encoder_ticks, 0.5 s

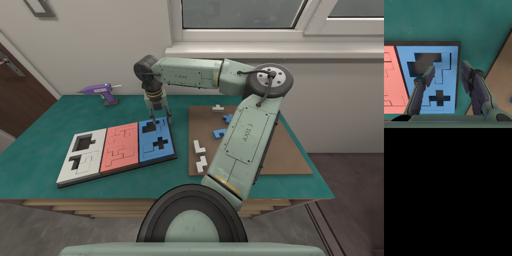R joints 38 109 -88 110 -72 86 56, 662 147 68, 1 0 -100, 27 -96 1, 58. Torso joints 592. Base. Head 0 50. Camera 233 0 517, 64 0 -77, 0 -100 0
2483,3290,1051,3299,1234,3024,2681,58,592,0,0,2048,2048,2618

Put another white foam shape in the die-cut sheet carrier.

2668,3280,1103,3300,1246,3072,2466,75,592,0,0,2048,2050,2617
